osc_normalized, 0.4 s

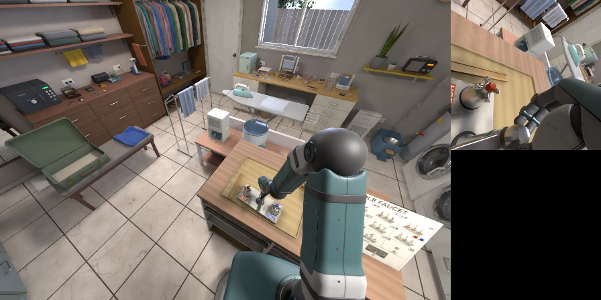R 492 131 182, 11 -18 -98, 84 54 -1, 22, tips 16 28 124, 24 65 126, 7 64 125. Base. Camera 16 199 941, 66 22 -71, 32 -95 0

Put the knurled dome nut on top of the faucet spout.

[-0.002, 0.001, -0.040, 0.000, 0.000, 0.000, 0.86, 0.000, 0.000, 0.000, 0.000, 0.000, 0.000, 0.000, 0.000, 0.000, 0.000, 0.000, 0.000]
